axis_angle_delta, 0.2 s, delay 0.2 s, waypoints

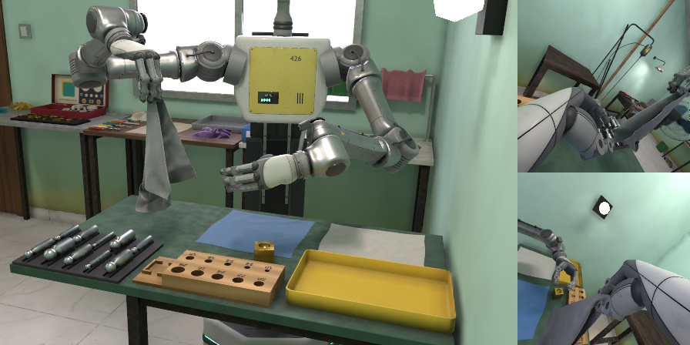R 619 -333 1144, 22 22 -95, 69 66 31, 0, tips 17 43 135, 26 55 136, 6 52 135, -11 51 132. L 659 -149 977, -44 -85 -27, -89 46 0, 28, tips 15 -29 133, 25 -72 135, 7 -74 135, -11 -74 132. Base. Camera 1780 -116 1303, -96 3 -28, 2 100 2

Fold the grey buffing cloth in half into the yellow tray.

right position: 0.0 0.0 0.0; thumb: 0.2 1.9 -0.8; index: -0.4 -1.3 -0.6; middle: 0.0 -0.5 -0.3; ring: 0.0 0.0 0.0
left position: -2.1 -4.0 1.0; rotation: 0.89 -0.45 0.11 7.0; gripper: 2.8; thumb: 0.0 0.1 0.1; index: 0.0 -0.1 0.0; middle: 0.0 0.0 0.0; ring: 0.0 0.0 0.0
base: 0.0 0.0 0.0
